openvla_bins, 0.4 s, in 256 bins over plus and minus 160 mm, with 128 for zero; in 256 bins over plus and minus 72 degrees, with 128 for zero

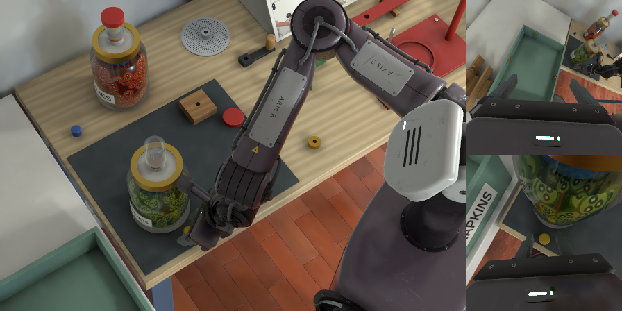R -86 144 1527, -47 29 83, 36 -80 48, 44. L -144 344 1045, -39 -13 91, 66 -73 18, 110. Base. Camera 1433, 4 -51 -86

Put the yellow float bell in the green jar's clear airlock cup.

128 128 128 128 128 128 47 128 128 128 128 128 128 255 128 128 128
